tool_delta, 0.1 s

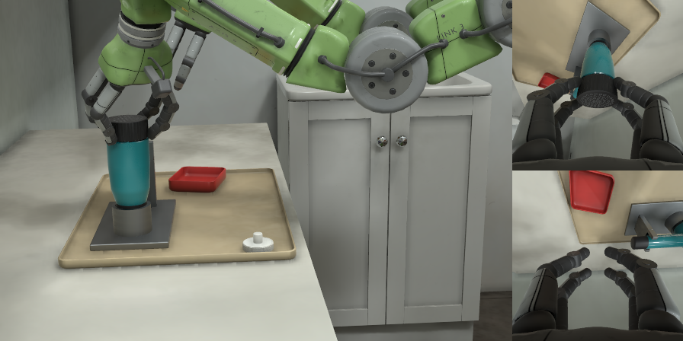R -151 179 1308, -44 90 -1, 2 0 -100, 21, tips 18 -19 146, 18 18 147, -18 18 147, -18 -18 147. L -187 214 1056, -24 87 43, -86 0 -51, 43, tips 19 29 146, 18 -30 146, -18 -30 146, -18 29 146. Base. Camera 384, -1 26 97, 100 2 0

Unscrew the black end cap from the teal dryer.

R500500499500500500501t500500501i500500500m500500500r500500500 L499499499482499468485t499473490i500538484m500538483r500463484 B500500500
